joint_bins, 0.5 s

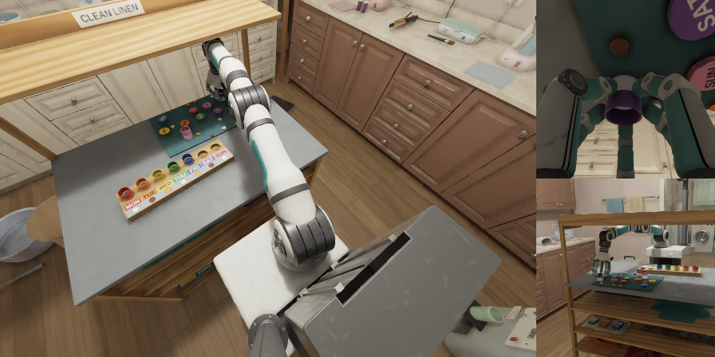R joints 12 66 33 0 63 -40, 862 -175 45, 29 -7 -95, 85 47 23, 40, tips 0 -28 147, 24 -8 147, 16 22 147, -16 23 147, -27 -9 147. Torso joints 585. Base. Camera 0 146 676, 43 -30 -85, -58 -82 0

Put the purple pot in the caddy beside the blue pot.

127 103 171 129 105 129 33 128 131 127 123 129 126 125 124 126 130 124 126 133 129 126 128 128 128 128
